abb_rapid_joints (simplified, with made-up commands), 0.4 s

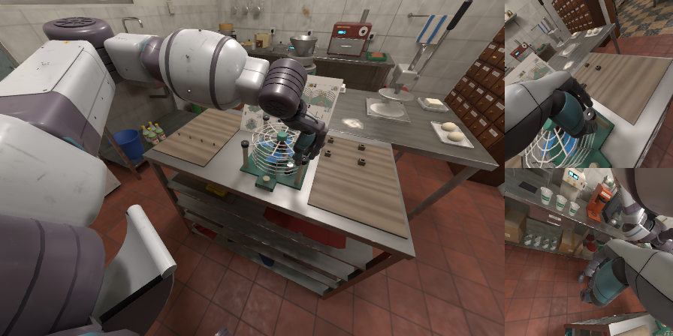R joints 167 53 -137 89 -45 115 32, 620 -439 284, 0 0 -100, -100 9 0, 36, tips 21 30 153, 30 86 155, 6 86 155. L joints 144 68 -111 135 62 -66 67, 616 224 146, 0 0 -100, -99 13 0, 34, tips 21 -31 153, 30 -85 155, 6 -85 155. Torso joints 361. Base. Head 45 45. Camera 215 58 494, 50 50 -70, 71 -71 0
T_ROB_R: MoveAbsJ [167.4,52.9,-136.6,89.3,-45.5,115.2,32.1], v10, fine, tool0;
T_ROB_R: g_MoveTo 35.5;
T_ROB_R: Set_thumb [21.4,29.9,152.9];
T_ROB_R: Set_index [29.9,85.7,154.9];
T_ROB_R: Set_middle [5.7,85.8,154.7];
T_ROB_L: MoveAbsJ [144.1,68.1,-110.9,134.5,62.1,-66.1,66.5], v10, fine, tool0;
T_ROB_L: g_MoveTo 34.2;
T_ROB_L: Set_thumb [21.1,-30.7,153.4];
T_ROB_L: Set_index [30.2,-85.4,154.6];
T_ROB_L: Set_middle [6.1,-85.2,154.7];
Set_torso [361.1];
Set_base [0.0,0.0,0.0];
Set_head [44.9,44.7];

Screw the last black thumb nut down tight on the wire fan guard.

T_ROB_R: MoveAbsJ [167.1,52.9,-136.7,89.3,-45.6,114.9,32.0], v10, fine, tool0;
T_ROB_R: g_MoveTo 35.6;
T_ROB_R: Set_thumb [20.7,30.2,153.0];
T_ROB_R: Set_index [30.0,85.8,155.0];
T_ROB_R: Set_middle [5.6,85.6,154.7];
T_ROB_L: MoveAbsJ [141.9,56.0,-108.9,133.8,61.9,-94.3,111.1], v150, fine, tool0;
T_ROB_L: g_MoveTo 34.1;
T_ROB_L: Set_thumb [21.6,-30.6,153.3];
T_ROB_L: Set_middle [6.1,-85.1,154.7];
Set_torso [363.9];
Set_base [0.0,0.1,0.0];
Set_head [44.8,44.7];
